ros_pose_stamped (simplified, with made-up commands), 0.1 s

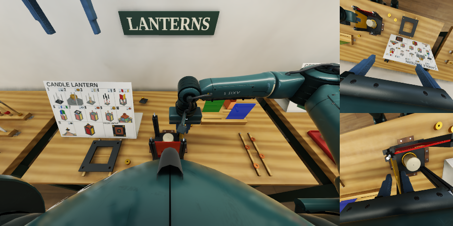R 370 -52 159, 0 0 -100, 0 100 0, 26. L 462 250 492, 0 0 -100, 0 100 0, 110. Base. Head 0 49. Camera 108 0 566, 66 0 -75, 0 -100 0
right_pose: {position: {x: 0.3697, y: -0.0523, z: 0.1590}, orientation: {x: 0.000, y: 1.000, z: 0.001, w: 0.001}}
right_gripper: {position: 0.0259}
left_pose: {position: {x: 0.4618, y: 0.2504, z: 0.4925}, orientation: {x: 0.000, y: 1.000, z: 0.000, w: 0.000}}
left_gripper: {position: 0.1100}
base: {forward: 0.0000, left: 0.0000, turn_left: 0.000}
head: {pan: 0.001, tilt: 0.848}

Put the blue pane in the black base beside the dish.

right_pose: {position: {x: 0.3697, y: -0.0523, z: 0.1640}, orientation: {x: 0.000, y: 1.000, z: 0.002, w: 0.001}}
base: {forward: 0.0001, left: 0.0000, turn_left: 0.000}
